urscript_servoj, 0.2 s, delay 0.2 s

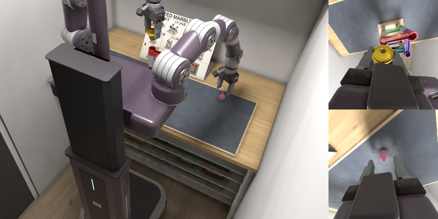R joints 14 67 25 54 0 35 10, 531 -302 81, -1 0 -100, -40 -92 0, 56. L joints -23 3 31 98 0 47 0, 385 51 376, 0 0 -100, -39 -92 0, 56. Torso joints 843. Base. Camera -679 -491 1111, 64 27 -72, 45 -89 6
servoj([0.2372, 1.1624, 0.4399, 0.9400, 0.0039, 0.6061, 0.1666]) # right
rq_move(103) # right
servoj([-0.4034, 0.0561, 0.5392, 1.7146, -0.0004, 0.8289, 0.0069]) # left
rq_move(103) # left
set_torso([0.843])
set_base([0.000, 0.000, 0.0000])

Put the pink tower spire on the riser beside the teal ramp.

servoj([0.2382, 1.2879, 0.4167, 0.8568, 0.0041, 0.5871, 0.1655]) # right
servoj([-0.4057, 0.1081, 0.6009, 1.7246, -0.0006, 0.7051, 0.0091]) # left
rq_move(129) # left
set_base([0.000, 0.000, -0.0002])
